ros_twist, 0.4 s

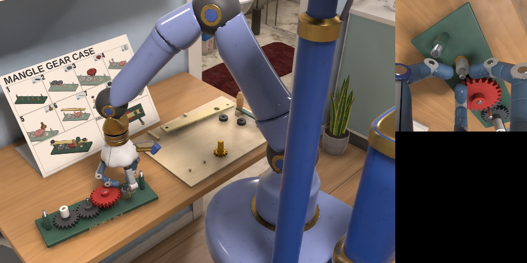R 407 224 47, -1 0 -100, -38 93 0, 24, tips 0 -20 131, 18 9 131, -18 10 132. Base. Camera -393 658 843, 62 -53 -58, -66 -75 -1

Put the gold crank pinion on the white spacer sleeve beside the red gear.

twist: {linear: {x: 0.000, y: -0.001, z: 0.040}, angular: {x: 0.00, y: 0.00, z: 0.00}}
gripper: {position: 0.027}
thumb: {thumb_x: 0.000, thumb_y: 0.000, thumb_z: 0.000}
index: {index_x: 0.002, index_y: 0.003, index_z: 0.003}
middle: {middle_x: 0.000, middle_y: 0.000, middle_z: 0.000}
cmd_vel: {linear: {x: 0.000, y: 0.000}, angular: {z: 0.000}}
